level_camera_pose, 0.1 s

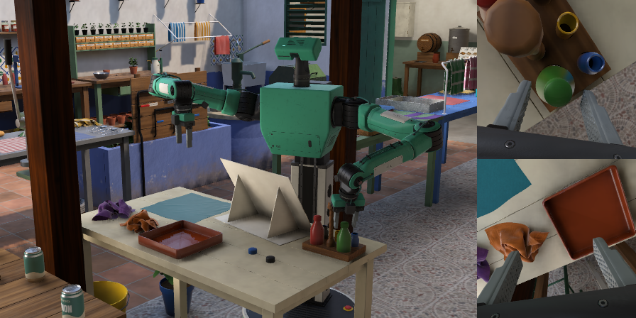R -218 510 2375, 1 100 1, 52 0 -85, 79. L 380 759 2106, -2 95 31, 100 -1 9, 55. Base. Camera 887, 0 24 97, 100 1 0
R445628844501600501552500415079 L595690777498595531600499509055 B500500500

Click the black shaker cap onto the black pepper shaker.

L595689776498595531600499509055
